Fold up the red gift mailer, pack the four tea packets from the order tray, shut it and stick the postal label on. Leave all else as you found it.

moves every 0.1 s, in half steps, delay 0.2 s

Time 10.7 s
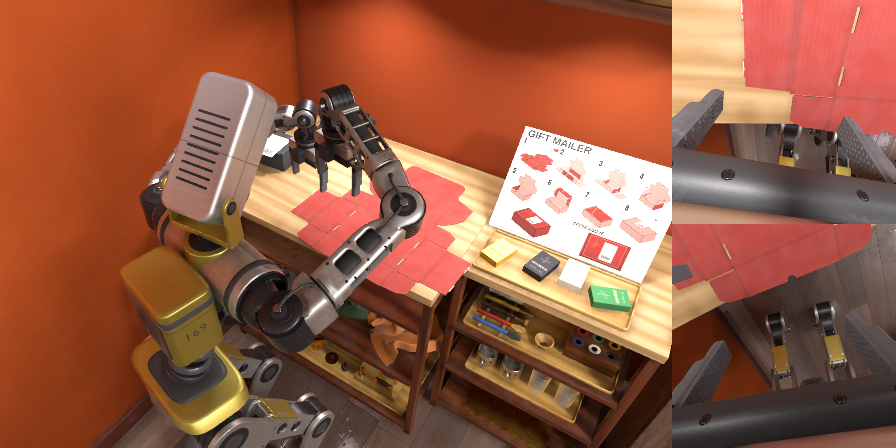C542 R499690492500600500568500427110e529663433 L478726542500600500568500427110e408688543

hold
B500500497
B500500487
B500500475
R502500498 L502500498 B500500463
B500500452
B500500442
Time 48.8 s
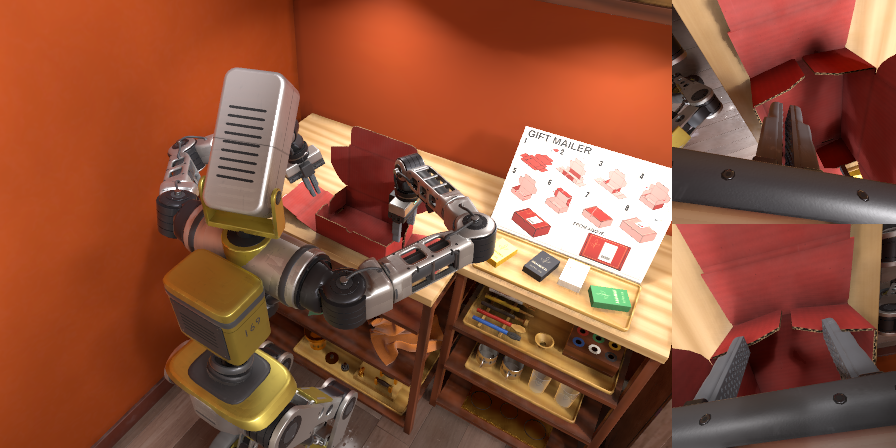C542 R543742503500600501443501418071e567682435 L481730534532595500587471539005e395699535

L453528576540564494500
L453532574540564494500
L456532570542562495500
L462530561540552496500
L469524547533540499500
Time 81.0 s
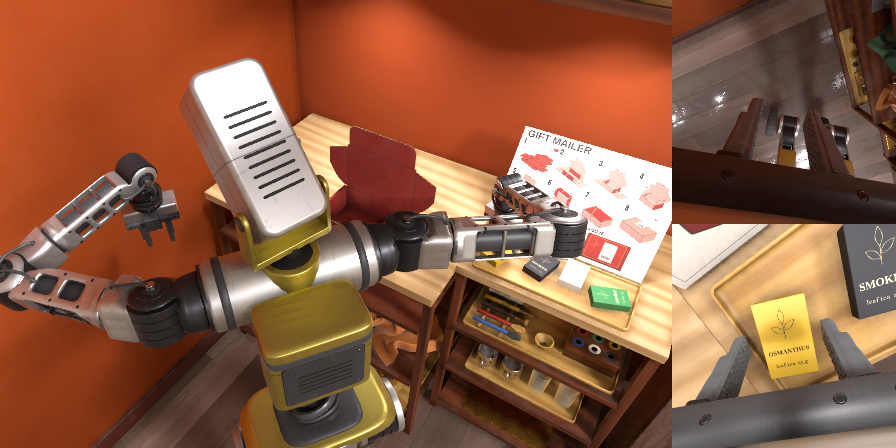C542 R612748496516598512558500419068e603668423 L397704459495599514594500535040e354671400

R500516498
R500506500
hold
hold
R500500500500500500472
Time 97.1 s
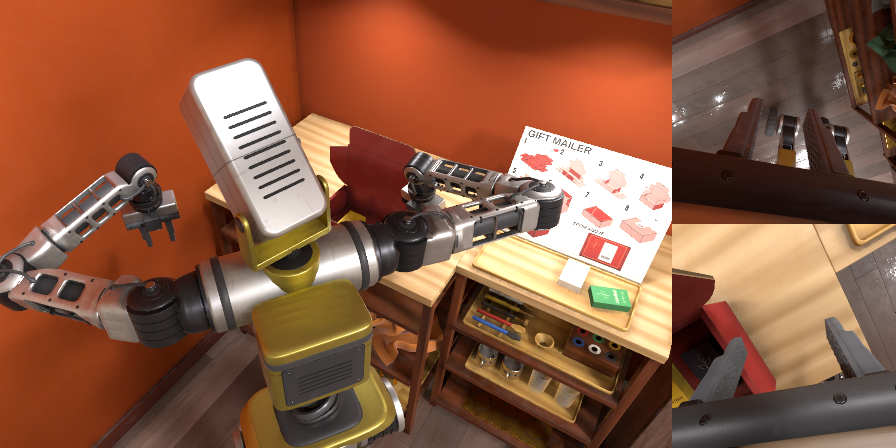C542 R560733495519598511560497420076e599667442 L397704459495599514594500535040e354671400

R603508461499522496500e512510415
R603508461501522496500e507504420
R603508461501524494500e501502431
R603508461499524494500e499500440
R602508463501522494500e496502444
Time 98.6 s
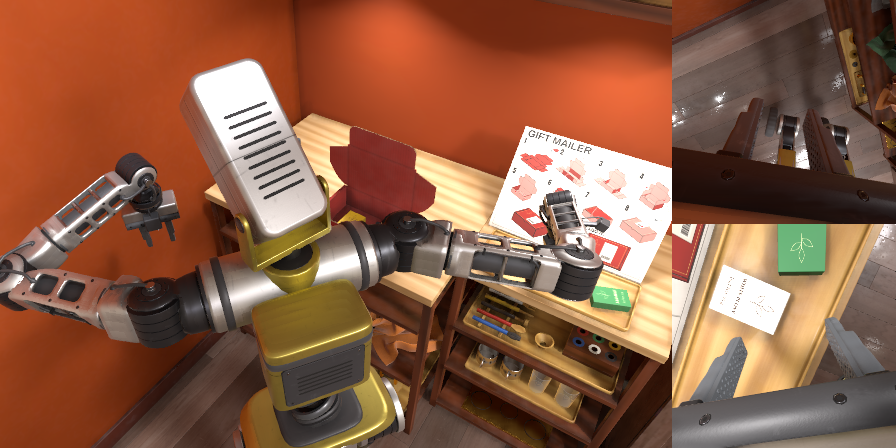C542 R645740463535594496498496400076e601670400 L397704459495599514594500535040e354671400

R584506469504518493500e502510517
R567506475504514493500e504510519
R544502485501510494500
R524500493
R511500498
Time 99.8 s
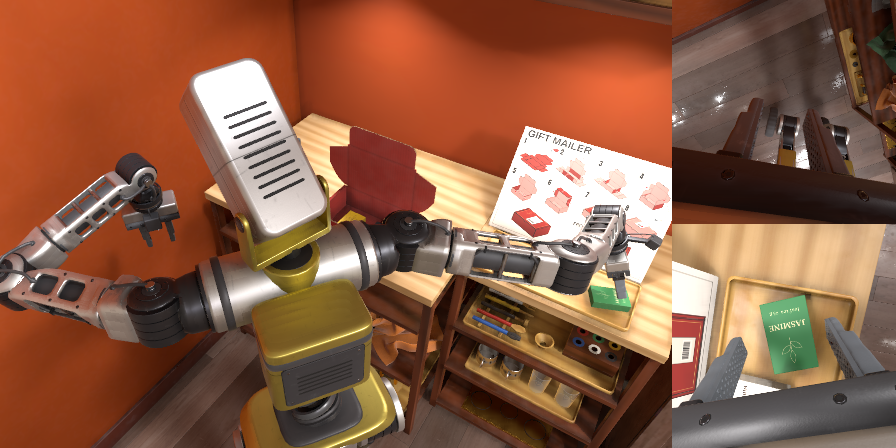C542 R670742453540591491479500402076e602673405 L397704459495599514594500535040e354671400

R498542502
R498536502e498520508
R498532502
R500522500
R500508500
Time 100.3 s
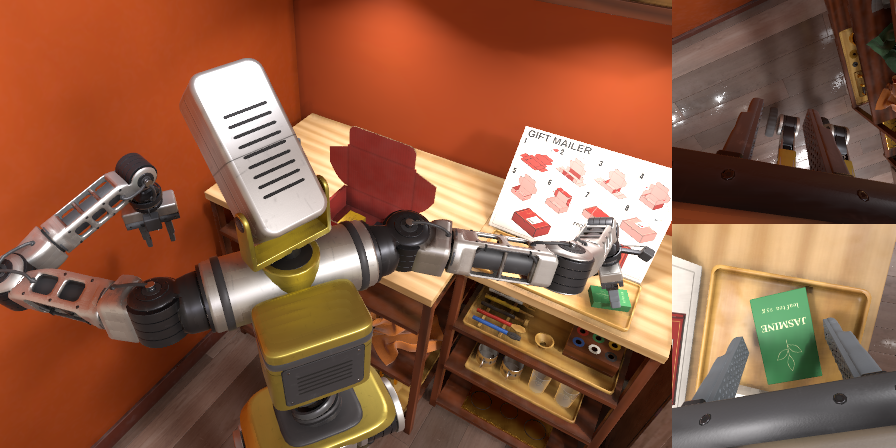C542 R669752453540591492480500402073e602676408 L397704459495599514594500535040e354671400

hold
hold
hold
R500500500500500500475
hold
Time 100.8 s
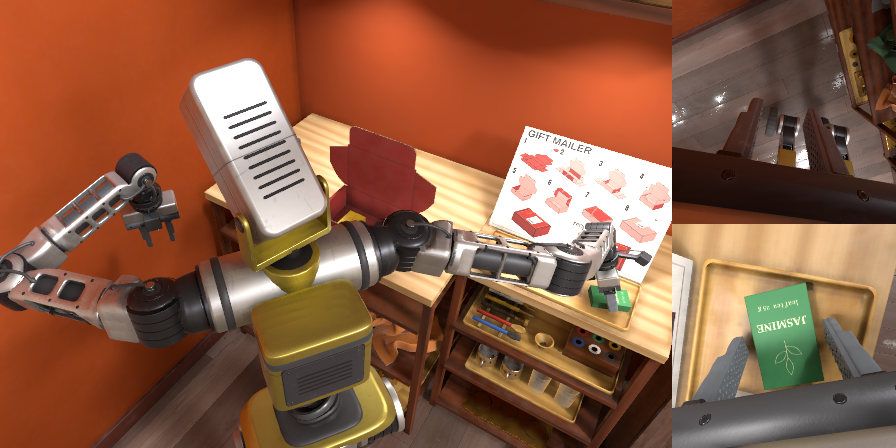C542 R669755453540591492480500402073e602678408 L397704459495599514594500535040e354671400

hold
hold
hold
R500500500500500500493
R500500500500500500504
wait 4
R498466500
R491434502
R466440513500494502500e498476471
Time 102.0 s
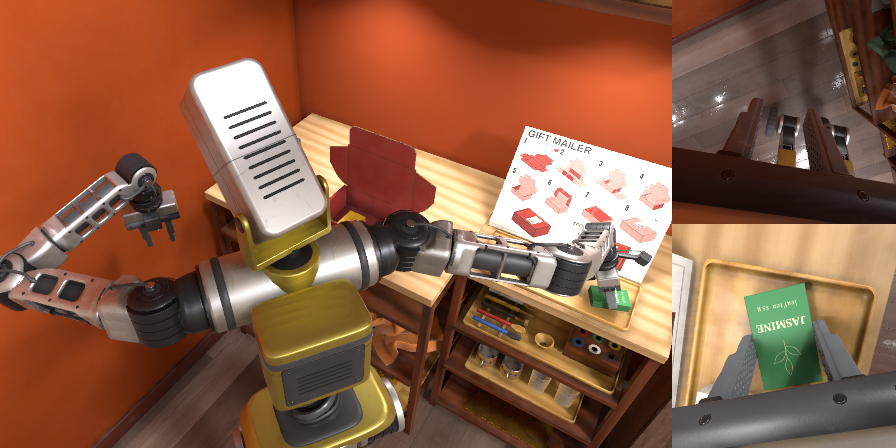C542 R669755453540591492480500402054e602678408 L397704459495599514594500535040e354671400

R437464525499488504500e496486471
R420480532499484504500e496486472
R409488534499482504500e495486474
R402492536499480504500e496492481
R402494538499480504500e498492489
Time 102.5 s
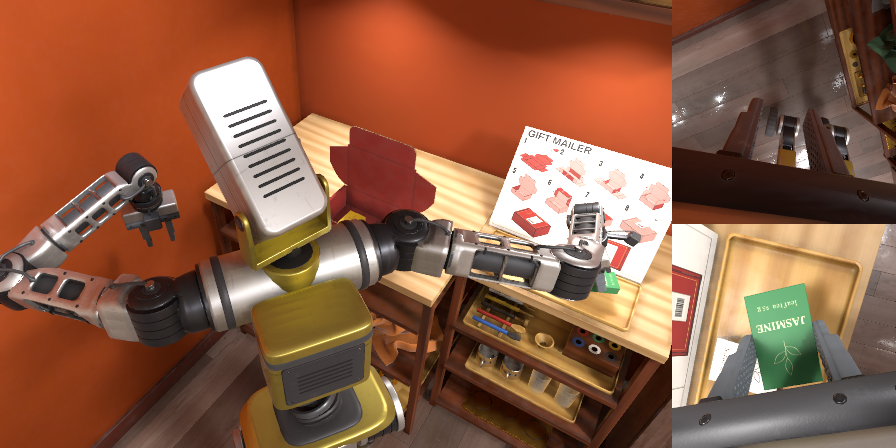C542 R657742458539592495488500401054e602672401 L397704459495599514594500535040e354671399

R404494537499482504500e500496500
R404492537499482504500e501498504
R404492539501480504500e503494513
R402494538499480504500e505496515
R402492538500482502500e505504524
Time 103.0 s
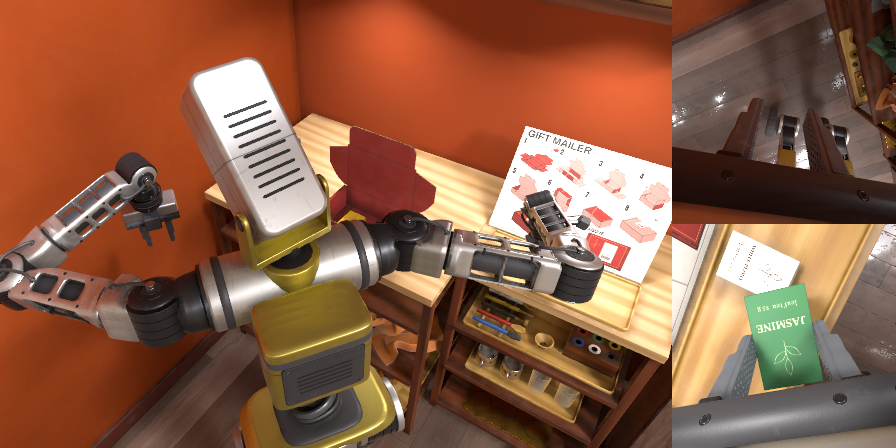C542 R633740467537593501504499400054e601670398 L397704459495599514594500535040e354671400

R404490537500482502500
R404492537502480502500
R404492537502480502500
R404492537500482502500e507502555
R404492537500482502500e502508566
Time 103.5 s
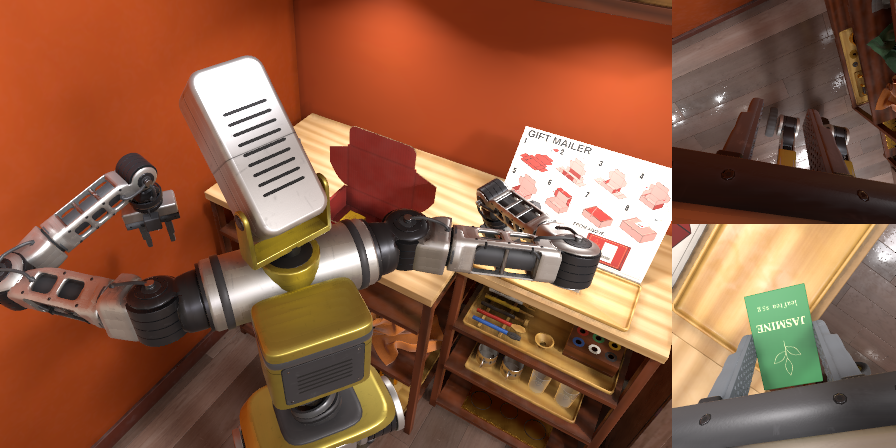C542 R604738478534594508524500403054e603669406 L397704459495599514594500535040e354671399

R404490539500480502500e499506573
R404490539500480500500
R404492537502482500500
R405492535502482500500
R404490537502480500500
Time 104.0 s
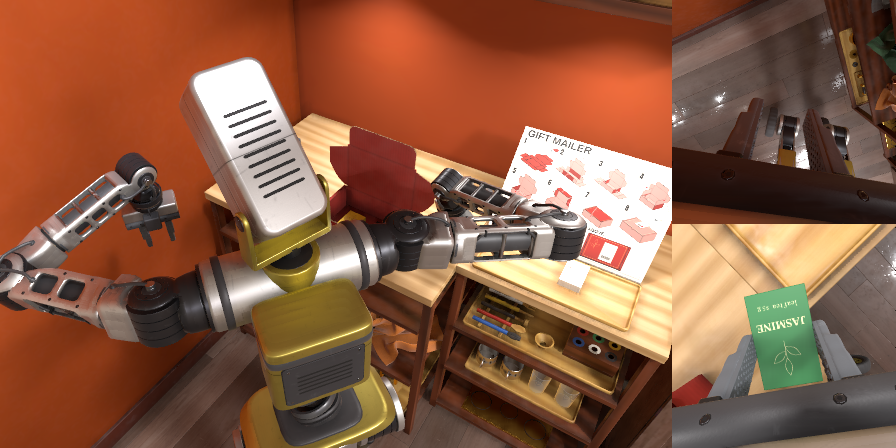C542 R577735489532594514542500409054e603669425 L397704459495599514594500535040e354671399

R404492539500480500500
R407494543500482500500
R410496548502482498500
R411500552502480498500
R412502557502480498500
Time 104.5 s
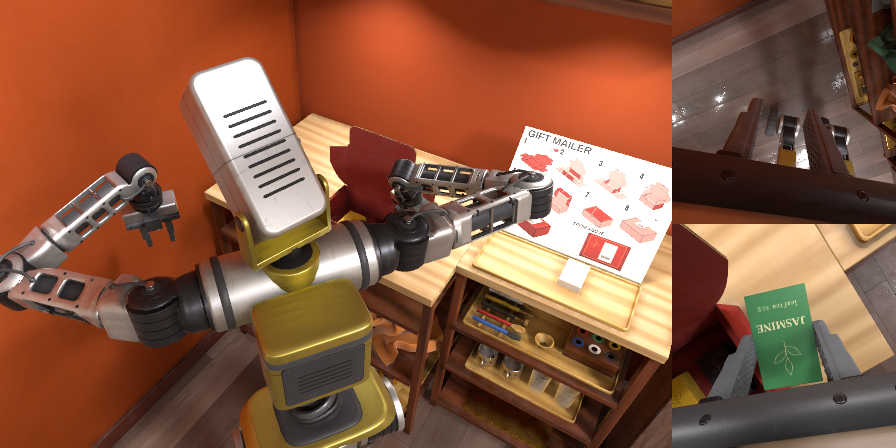C542 R550733500529593521557500418054e595667452 L397704459495599514594500535040e354671399

R414502559502480500500
R416504560502480498500e429492564
R416504558502480498500e423490561
R418502558504480499500
R430502550502484498500
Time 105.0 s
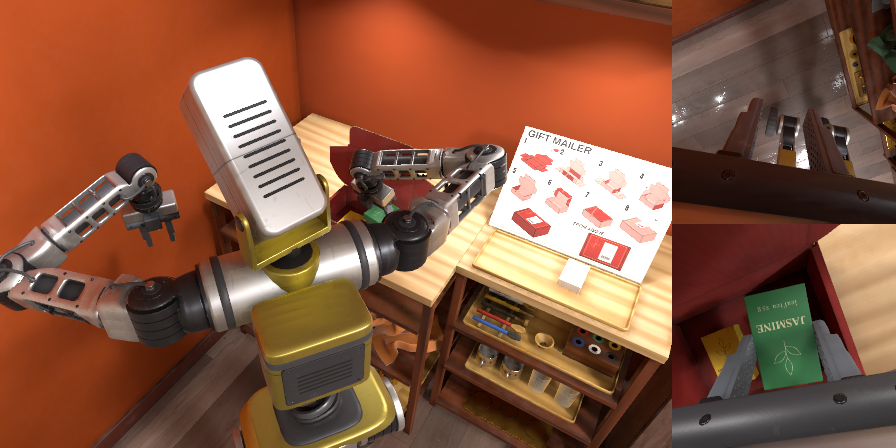C542 R526734515526593527571500430054e577665474 L397704459495599514594500535040e354671399

R444502539502486498500
R464502525502490498500
R479500514
R490500506500498500500
hold
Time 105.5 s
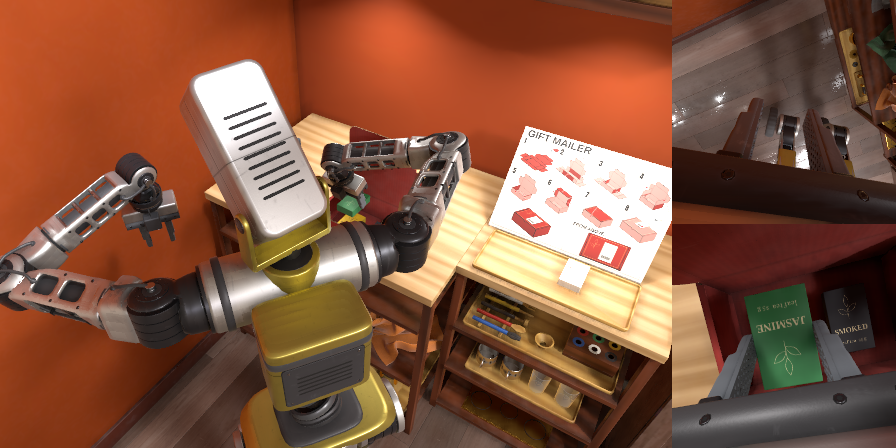C542 R509734527524591533581500441054e561665484 L397704459495599514594500535040e354671400

hold
R500528500
R500558500
R500564500
R500554500
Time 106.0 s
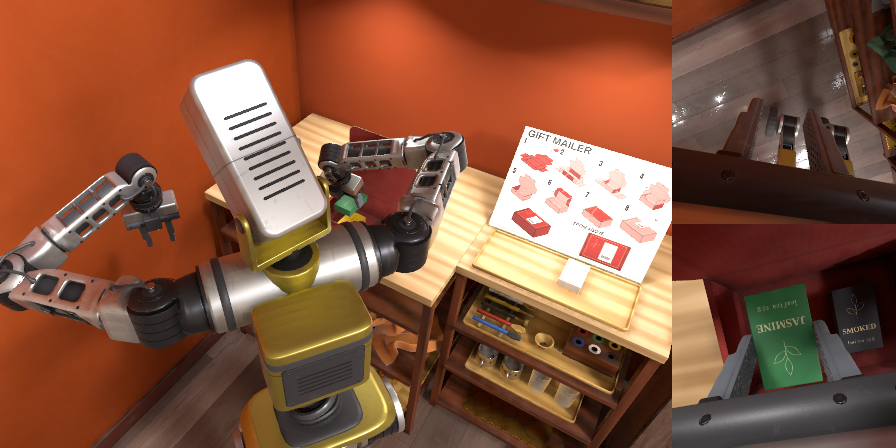C542 R508737528524592533581500442054e559666485 L397704458495599514594500535040e354671400

R500536500
R500522500
R500510500
R500504500500500500514
hold
